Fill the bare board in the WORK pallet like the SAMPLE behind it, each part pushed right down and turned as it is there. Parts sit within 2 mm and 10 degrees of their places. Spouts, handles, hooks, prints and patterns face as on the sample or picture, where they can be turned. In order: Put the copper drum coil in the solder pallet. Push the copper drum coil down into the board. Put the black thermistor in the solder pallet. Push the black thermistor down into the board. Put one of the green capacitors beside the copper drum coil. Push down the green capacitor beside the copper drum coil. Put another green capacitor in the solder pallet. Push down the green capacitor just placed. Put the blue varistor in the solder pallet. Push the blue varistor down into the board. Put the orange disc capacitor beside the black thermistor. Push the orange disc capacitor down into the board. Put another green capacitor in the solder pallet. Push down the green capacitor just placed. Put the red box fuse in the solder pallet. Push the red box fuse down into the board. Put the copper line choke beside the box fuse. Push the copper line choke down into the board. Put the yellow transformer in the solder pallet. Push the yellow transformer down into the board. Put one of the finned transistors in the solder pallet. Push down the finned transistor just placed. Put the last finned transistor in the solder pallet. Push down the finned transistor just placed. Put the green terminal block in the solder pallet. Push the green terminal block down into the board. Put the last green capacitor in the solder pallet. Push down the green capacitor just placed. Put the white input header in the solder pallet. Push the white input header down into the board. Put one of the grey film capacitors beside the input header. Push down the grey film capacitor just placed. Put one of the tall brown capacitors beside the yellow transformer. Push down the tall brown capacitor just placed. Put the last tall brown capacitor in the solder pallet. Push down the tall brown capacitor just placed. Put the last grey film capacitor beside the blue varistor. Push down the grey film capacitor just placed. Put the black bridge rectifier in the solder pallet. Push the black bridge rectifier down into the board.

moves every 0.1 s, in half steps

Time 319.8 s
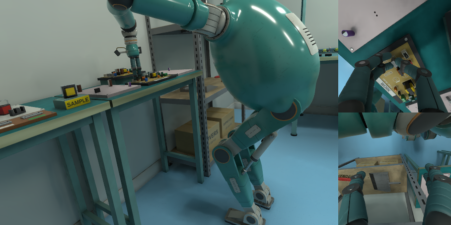C517 R589475588500600501438500422126t500425646i512574647m488574647e644452626 L454524503498600501466498594003t500509644i512486646m488491645e467452430

hold
L500504500
L500508500
L500510500
L500508500
hold
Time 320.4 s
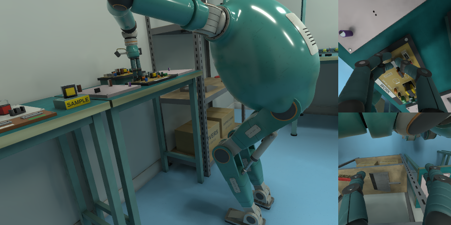C517 R589475588500600501438500422126t500425646i512574647m488574647e644452626 L454526503498600501466498594003t500509644i512486646m488491644e467453430

hold
hold
hold
hold
Lt500506500m500495499
hold
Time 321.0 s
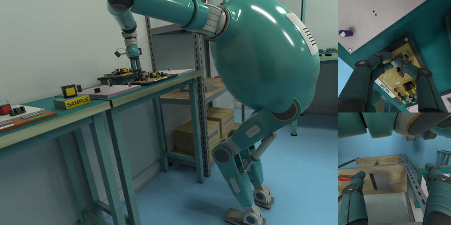C517 R589475588500600501438500422126t500425646i512574647m488574647e644452626 L454526503498600501466498594006t500511644i512486646m488490644e467453430

Lt500506499
Lt500504500m500494500
Lt500501501m500497502
Lt500499502m500500502
hold
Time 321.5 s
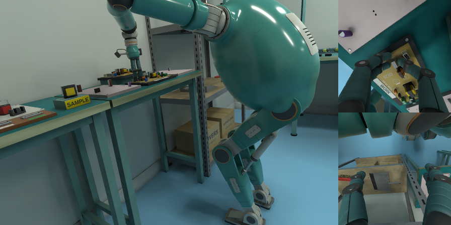C517 R589475588500600501438500422126t500425646i512574647m488574647e644452626 L454526503498600501466498594013t500515645i512486646m488485645e467453430

Lm500501502
Lm500500501
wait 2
L500492500
L501484498
L502476497
L505474496
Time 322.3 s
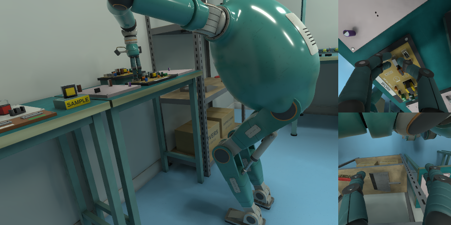C517 R589475588500600501438500422126t500425646i512574647m488574647e644452626 L454523503498600501466498594011t500514645i512486646m488485646e467452429

L509482491499502497500
L511494488
L508502490
L506504494
L502506497
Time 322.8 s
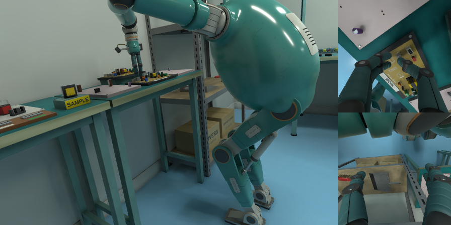C517 R589475588500600501438500422126t500425646i512574647m488574647e644452626 L457521501499600501466499594011t500514645i512486646m488485646e469453427

L500506500
L500508500
L500510500
L500512500
L502512501
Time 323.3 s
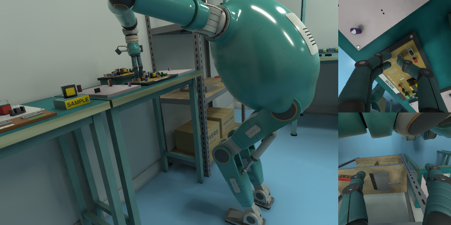C517 R589475588500600501438500422126t500425646i512574647m488574647e644452626 L457523501499600501466499594011t500513645i512486646m488485646e468453427

L501510503t500502501
L499512502t500504502
Lt500506503
Lt500508504
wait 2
L498498499t500511501i500495500m500495500
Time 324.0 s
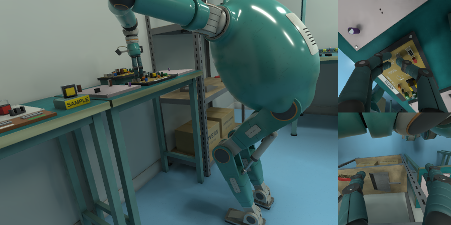C517 R589475588500600501438500422126t500425646i512574647m488574647e644452626 L457524501499600502466498594009t500511644i512486646m488485646e468453427

L495484497498498499500t500513501
L473474494498484499500t500511500
L449470490498464499500t500502500
L413476484500440500500t500498500
L386488478500424500500
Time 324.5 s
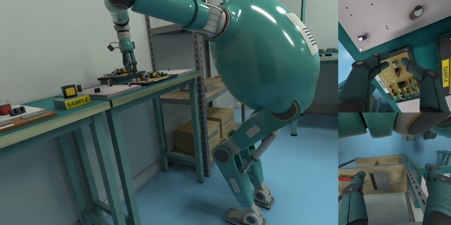C517 R589475588500600501438500422126t500425646i512574647m488574647e644452626 L449518499500600501450499586026t500523646i512481646m488480646e468453427

L383496476500422500500e488498521
L399500480499432502500e488494525
L432502487499454502500
L464506494499476502500
L486508497
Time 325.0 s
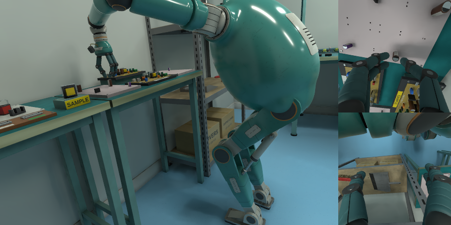C517 R589475588500600501438500422126t500425646i512574647m488574647e644452626 L424518494500600500410500544023t500521646i512481646m488480646e465452433

L497506498
hold
hold
hold
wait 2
L500508500502498501500
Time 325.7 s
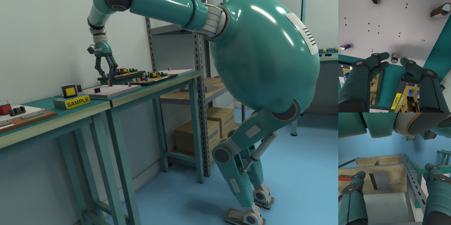C517 R589475588500600501438500422126t500425646i512574647m488574647e644452626 L423519494499600500410499543023t500521646i512481646m488480646e465453433

L499514502
L500520500
L500522500
L500518500
L501512503
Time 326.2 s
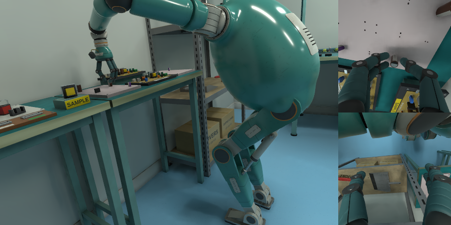C517 R589475588500600501438500422126t500425646i512574647m488574647e644452626 L423524494499600501409498542023t500521646i512481646m488480646e465454432

L502508501
hold
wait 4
L498500499
hold
hold
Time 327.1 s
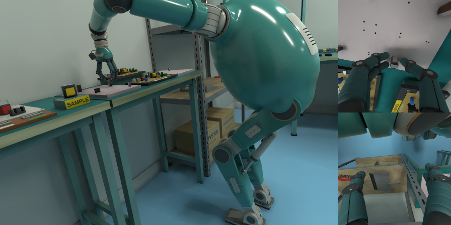C517 R589475588500600501438500422126t500425646i512574647m488574647e644452626 L423524494499600501409498542023t500521646i512481646m488480646e465454433

hold
Lt500493500m500505501
hold
Lm500505501
Lm500507499
Lt500498500m500507499
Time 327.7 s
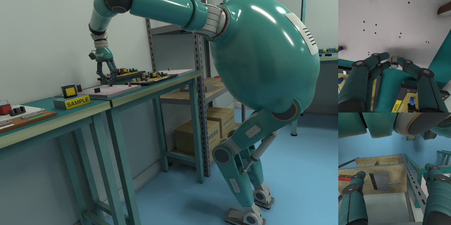C517 R589475588500600501438500422126t500425646i512574647m488574647e644452626 L423524494499600501409498542015t500515646i512481646m488485648e465454433

Lt500497499m500508498
Lt500496499m500508498
Lt500495498m500509497
L500500500t500494498m500509497
Lt500493497m500510496
hold
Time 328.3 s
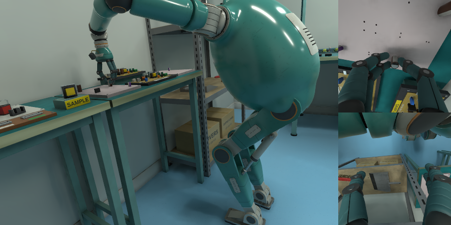C517 R589475588500600501438500422126t500425646i512574647m488574647e644452626 L423524494499600501409498542014t500515646i512481646m488487648e465454433

hold
L500490500
L500478500
L505466503
L517460507
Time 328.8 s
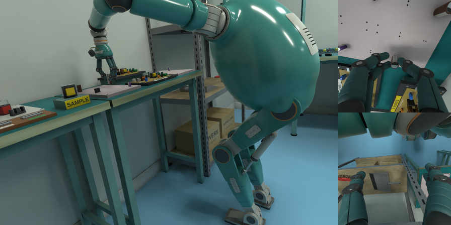C517 R589475588500600501438500422126t500425646i512574647m488574647e644452626 L423521494499600501409498542014t500514645i512481646m488487648e465453432

L541460521501502498500
L566466534499504497500
L588480544499506497500
L598492550499506497500e500482512
L602500552499506497500
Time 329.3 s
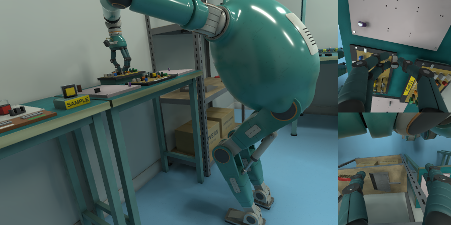C517 R589475588500600501438500422126t500425646i512574647m488574647e644452626 L442513504500600501411500546014t500514645i512481646m488487648e466450433

L602504552501506498500
L591512546501506498500
L574520539499504497500
L550526525500502496500
L527528513
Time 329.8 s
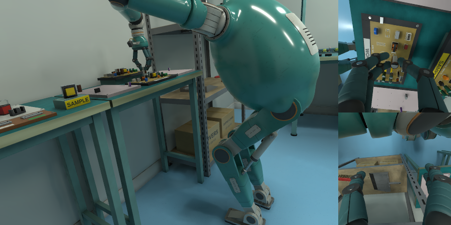C517 R589475588500600501438500422126t500425646i512574647m488574647e644452626 L464517515501600500413501550014t500514645i512481646m488487648e464448441

L509524505501502498500
L502516501
L500508500
hold
hold
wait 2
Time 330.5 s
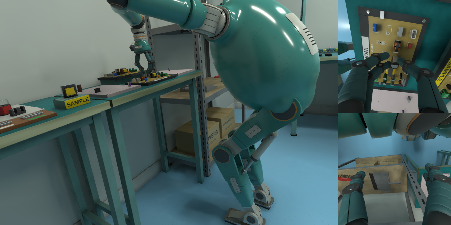C517 R589475588500600501438500422126t500425646i512574647m488574647e644452626 L465521516502600501414501550014t500514645i512481646m488487648e463449442

L498504499
L498508499
L498508499
hold
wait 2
L500502500
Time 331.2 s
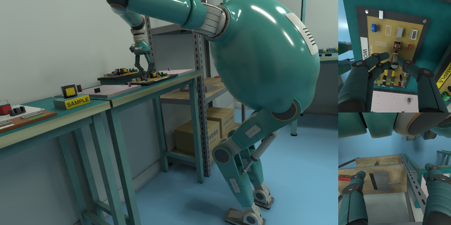C517 R589475588500600501438500422126t500425646i512574647m488574647e644452626 L465522515502600501414501550014t500514645i512481646m488487648e463449441

L500504500
L500506500
L500506500
L500504500500494500500
L500502500500488500500t500499500m500505499
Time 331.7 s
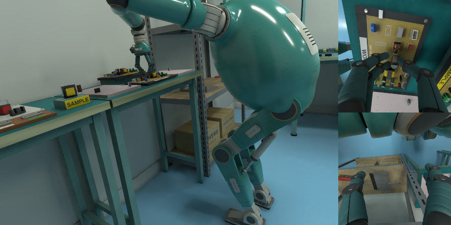C517 R589475588500600501438500422126t500425646i512574647m488574647e644452626 L465523515502600501413501549013t500514645i512481646m488487648e463450442

L500502500500490500500m500508497
Lm500510497
Lt500497500m500511496
Lt500495499
Lt500493498m500511496
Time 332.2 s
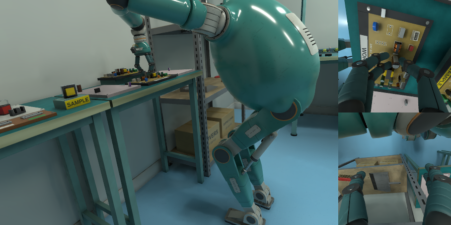C517 R589475588500600501438500422126t500425646i512574647m488574647e644452626 L465523515502600501411501545015t500517647i512481646m488488647e463450442

hold
hold
L500504500
L500506500
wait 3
L501500498
L500498500499500502500
L503496504492500507500e497486521
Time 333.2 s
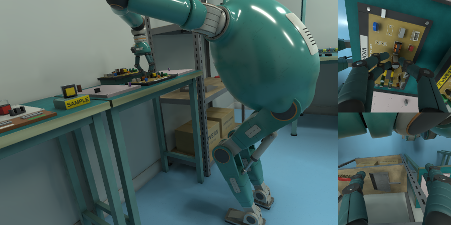C517 R589475588500600501438500422126t500425646i512574647m488574647e644452626 L465523515501600500411501545015t500516646i512481646m488488647e463450442

L503494504489500508500
L498494499505500496500
L495496493522500485500
L497494494514500492500
L502490501495500504500
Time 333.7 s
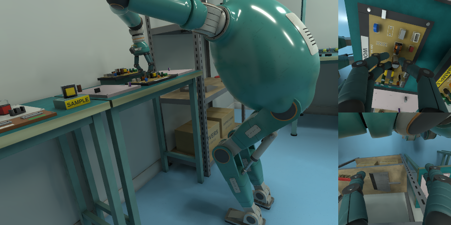C517 R589475587500600501438500422126t500425646i512574647m488574647e644452626 L464522515504600504411502545015t500516647i512481646m488488648e464450438

hold
L501498503496500503500
hold
hold
hold
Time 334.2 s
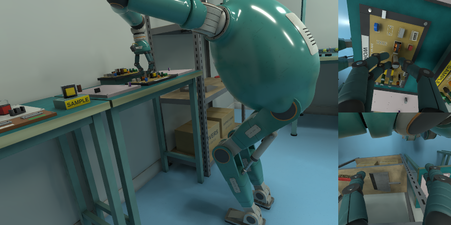C517 R589475588500600501438500422126t500425646i512574647m488574647e644452626 L465521515502600501411501545015t500516647i512481646m488488648e463449441

hold
L501502503500504500500
L501506503500508500500
hold
L500502500500502500500
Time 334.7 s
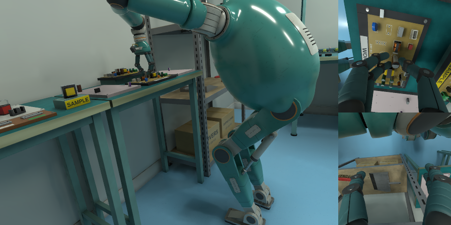C517 R589475588500600501438500422126t500425646i512574647m488574647e644452626 L465522516502600501412501548015t500516647i512481646m488488648e463449442

hold
hold
L500500500497500501500
hold
L500498500497502501500
hold
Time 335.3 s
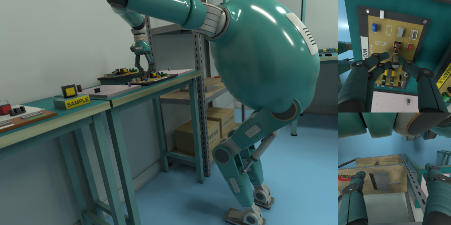C517 R589475588500600501438500422126t500425646i512574647m488574647e644452626 L465522515501600499413501549015t500516647i512481646m488488648e463449442

hold
hold
L500500500502498501500
hold
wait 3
L500504500
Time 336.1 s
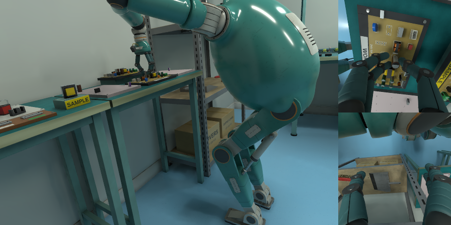C517 R589475588500600501438500422126t500425646i512574647m488574647e644452626 L465522516501600500412501548015t500516647i512481646m488488648e463449442

L500508500
L500510500
L500508500500498500500
L500506500500494500500
L501506498500488500500t500497499m500503499
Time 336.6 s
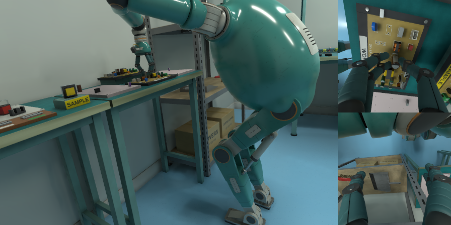C517 R589475588500600501438500422126t500425646i512574647m488574647e644452626 L465523516500600500412500547014t500516646i512481646m488488647e462449442

Lt500496498m500504498
Lt500494497m500506497
Lt500492496m500509496
L500504500t500491496
Lt500491497m500509497
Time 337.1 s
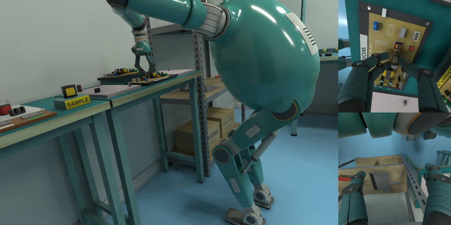C517 R589475588500600501438500422126t500425646i512574647m488574647e644452626 L465523515500600500410500543014t500515645i512481646m488487647e462449442

hold
Lt500500501m500503500
L500502500t500501500m500502500
L500500500t500501500i500499500m500500499
L500496500t500502499i500497500m500499499
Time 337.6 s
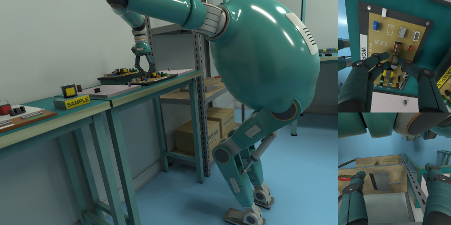C517 R589475588500600501438500422126t500425646i512574647m488574647e644452626 L465523516501600500410500543015t500516645i512480646m488486648e462449442

L500490500t500503499i500496500m500497499
L500478500t500503500m500497500
L500470500i500499500
L505472498500502500500t500503500i500502500m500495500
L514480496499504502500t500503500m500496500
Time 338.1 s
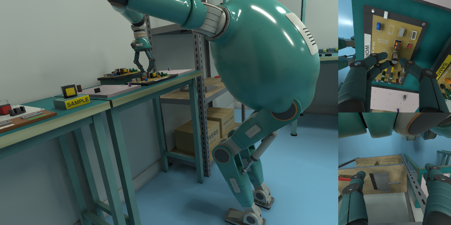C517 R589475588500600501438500422126t500425646i512574647m488574647e644452626 L465518516500600500410500543022t500519645i512477646m488482647e463448441

L521490496501508503500
L524498495501510503500
L518504496500508500500e504492497
L513506498500506500500
L506506501
